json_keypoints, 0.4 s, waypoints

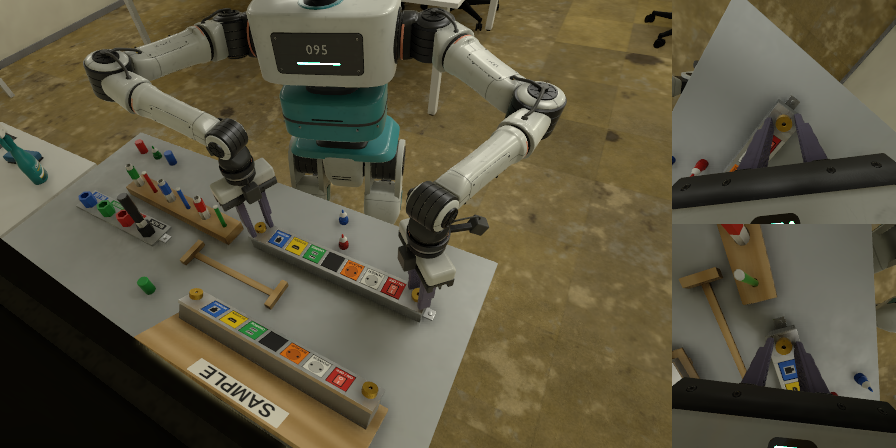R 420 -113 64, 0 1 -100, -75 67 0, 36. L 544 270 66, 1 0 -100, 88 47 0, 36. Base. Camera 949 248 771, -61 -20 -77, -20 97 -9
{"right": {"points": [419.4, -113.4, 184.5, 440.7, -131.1, 64.4, 399.3, -94.1, 64.5]}, "left": {"points": [543.5, 269.6, 186.4, 569.0, 282.8, 66.6, 519.3, 256.3, 66.3]}, "base": [0.0, 0.0, 0.000]}

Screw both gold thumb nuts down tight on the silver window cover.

{"right": {"points": [420.2, -112.7, 185.1, 428.8, -117.6, 65.1, 412.6, -105.9, 65.1]}, "left": {"points": [543.1, 269.6, 186.4, 552.2, 275.4, 66.4, 535.3, 264.0, 66.3]}}
